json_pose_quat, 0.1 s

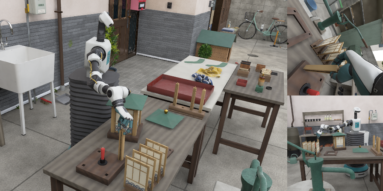R 403 -840 969, -12 -45 -88, 96 -28 1, 18, tips 15 30 124, 23 63 125, 6 63 125, -10 38 59, -21 39 54. Base. Camera 641 -2087 1758, -10 91 -40, 99 15 8
{"arm": {"position": [0.403, -0.840, 0.969], "rotation": [0.149, 0.779, 0.579, -0.189], "gripper": 0.018, "thumb": [0.015, 0.030, 0.124], "index": [0.023, 0.063, 0.125], "middle": [0.006, 0.063, 0.125], "ring": [-0.010, 0.038, 0.059], "little": [-0.021, 0.039, 0.054]}, "base": [0.000, 0.000, 0.000]}

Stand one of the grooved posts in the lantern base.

{"arm": {"position": [0.403, -0.840, 0.966], "gripper": 0.003, "thumb": [0.017, 0.047, 0.119], "index": [0.022, 0.054, 0.123], "middle": [0.006, 0.056, 0.121], "ring": [-0.010, 0.038, 0.060], "little": [-0.020, 0.039, 0.054]}}
